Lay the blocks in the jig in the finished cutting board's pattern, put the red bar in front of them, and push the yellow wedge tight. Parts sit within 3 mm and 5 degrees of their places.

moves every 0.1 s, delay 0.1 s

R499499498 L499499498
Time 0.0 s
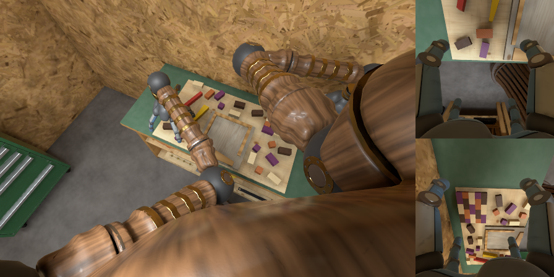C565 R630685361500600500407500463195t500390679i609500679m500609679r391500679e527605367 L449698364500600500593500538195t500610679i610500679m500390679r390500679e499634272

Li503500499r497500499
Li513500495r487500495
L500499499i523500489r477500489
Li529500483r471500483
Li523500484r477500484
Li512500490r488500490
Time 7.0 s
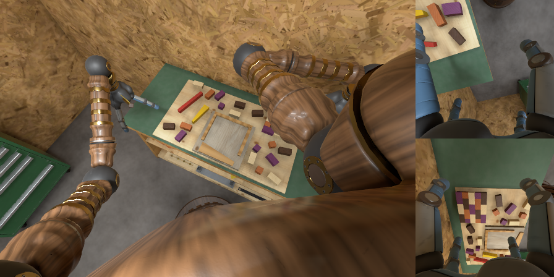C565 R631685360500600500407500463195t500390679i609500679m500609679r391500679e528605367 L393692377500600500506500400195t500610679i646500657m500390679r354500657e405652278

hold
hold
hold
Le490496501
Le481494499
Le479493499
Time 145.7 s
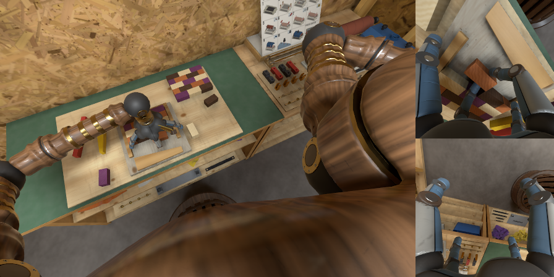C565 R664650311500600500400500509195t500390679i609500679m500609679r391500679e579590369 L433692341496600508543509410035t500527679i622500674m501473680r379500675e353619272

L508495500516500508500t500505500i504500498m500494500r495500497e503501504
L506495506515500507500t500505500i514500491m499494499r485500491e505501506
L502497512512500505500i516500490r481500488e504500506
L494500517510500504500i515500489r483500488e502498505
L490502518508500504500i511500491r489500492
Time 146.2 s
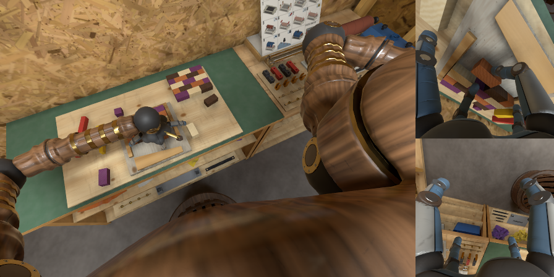C565 R664650311500600500400500509195t500390679i609500679m500609679r391500679e579590369 L435690345485594531540535415047t500534679i633500668m501467679r367500667e354619274

L491501512505500502500i508500494r493500495
L495500506503500501500i505500496
Lr499500499
L499499499i501500499r498500498
L499499499
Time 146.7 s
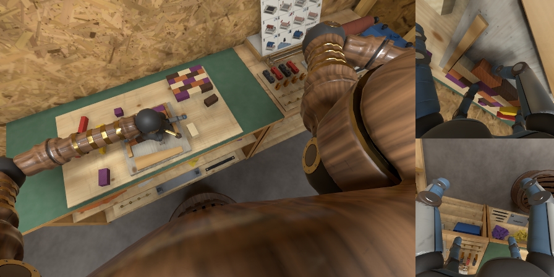C565 R664650311500600500400500509195t500390679i609500679m500609679r391500679e579590369 L432690351481590539539543419048t500534679i645500658m500466679r356500659e354618274

hold
Lt500499499
L501499495
L503495492
L501481494
L494468500499501499500e493485504
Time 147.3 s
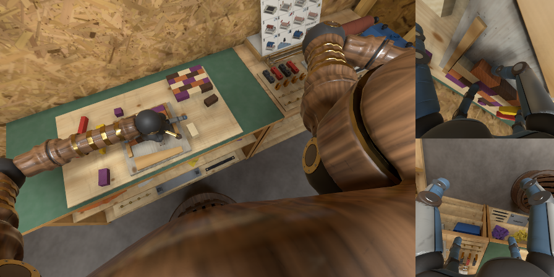C565 R664650311500600500400500509195t500390679i609500679m500609679r391500679e579590369 L433689350481590539539543419047t500533678i646500657m500466679r356500659e354618274

L476471512495501498500e485476501
L459483522491502497500e481474495
L450492527489502496500e481476493
L448496528489502495500e485478495
L448498528490502495500e489480499
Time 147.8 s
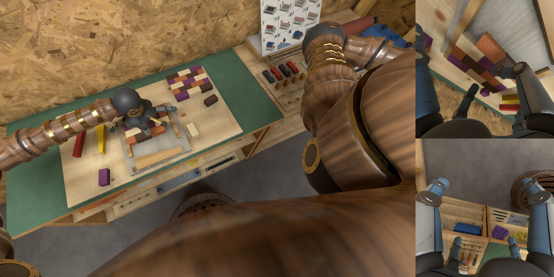C565 R664650311500600500400500509195t500390679i609500679m500609679r391500679e579590369 L418678357486595529538532413047t500533678i646500657m500466679r356500659e346608272

L449498527490502496500
L449499527490503496500
L450502527490503495500
L450509526490502496500e506491516
L455517524491502496500e511495521
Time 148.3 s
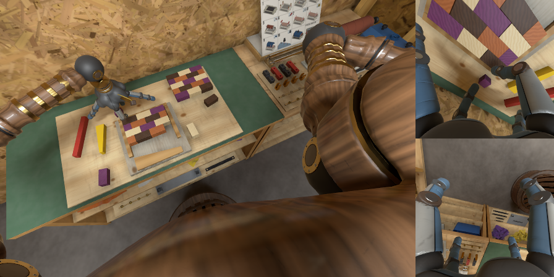C565 R664650311500600500400500509195t500390679i609500679m500609679r391500679e579590369 L391679372496599509535510407047t500533678i646500657m500466679r356500659e343599274

L469525516495501498500e513504517
L485529507498500500500e512510510
R500499498 L495520501
L499507498
L500500498
